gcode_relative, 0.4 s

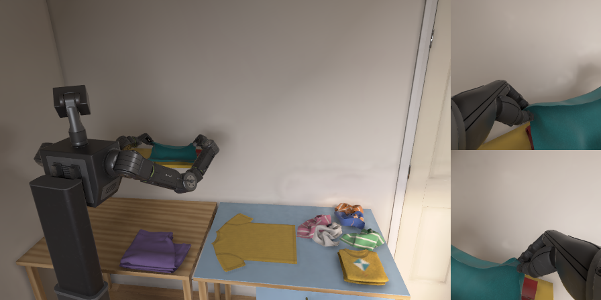R 699 -205 1263, 31 77 -55, 78 13 62, 0, tips 12 31 105, 18 41 105, 4 41 107, -11 39 103, -23 40 92. L 655 54 1261, 62 -37 -70, -78 -14 -62, 0, tips 11 -34 105, 16 -44 106, 3 -43 106, -10 -38 102, -23 -40 92. Base. Camera -928 -1002 1906, 87 33 -36, 33 -94 -5

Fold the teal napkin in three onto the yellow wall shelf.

T1 G91 G1 X4.1 Y-1.2 Z-13.3 A-0.7 B2.7 C0.0 S0.4
T2 G91 G1 X2.9 Y1.1 Z-12.1 A0.6 B2.7 C0.5 S0.0
